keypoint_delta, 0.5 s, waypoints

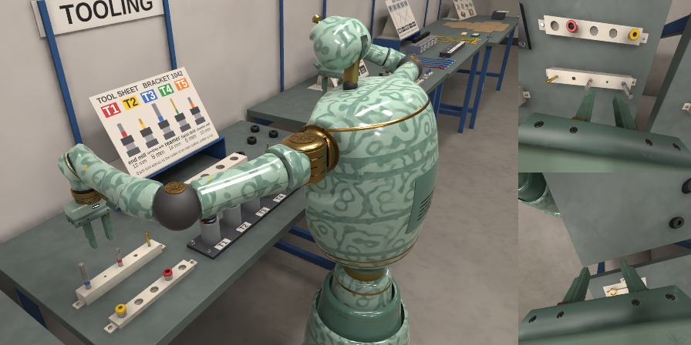R 266 533 1588, -1 100 0, -78 -1 63, 54. L -415 627 828, 0 100 0, -68 0 -73, 32. Base. Camera 1602, -2 48 88, 100 4 0

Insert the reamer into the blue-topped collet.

R500500500 L457515460497500499498501498
